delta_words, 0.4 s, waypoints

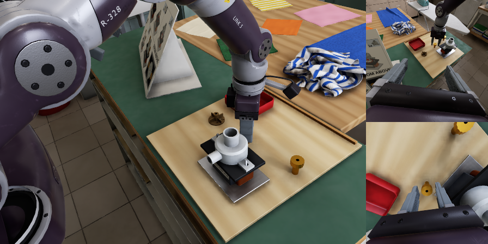R 95 461 481, -1 100 0, -25 0 -97, 42. L -214 246 604, 82 56 -14, -23 8 -97, 94. Base. Camera 1393, -9 65 76, 99 14 0

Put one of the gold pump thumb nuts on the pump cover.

R right 0 close 42 L right 0 B500500500
